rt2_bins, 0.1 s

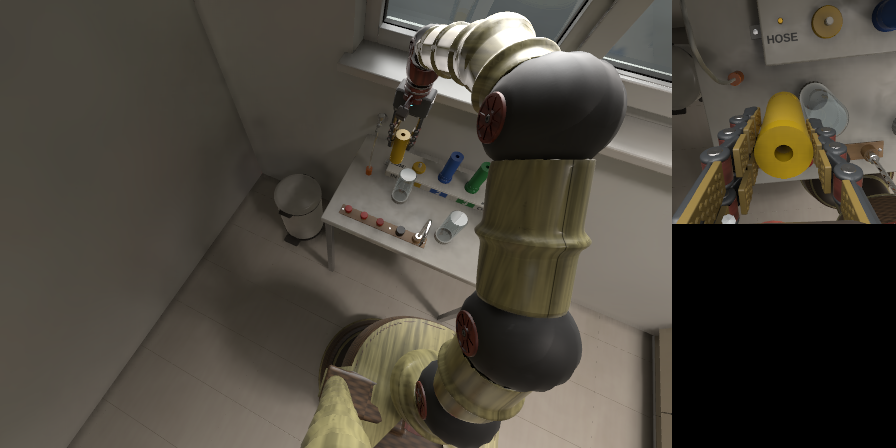R 649 205 966, 0 0 -100, -19 -98 0, 40. Base. Camera 36 213 1612, 41 13 -90, 31 -95 0

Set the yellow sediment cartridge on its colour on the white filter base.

0 143 113 126 128 128 128 189 128 128 128
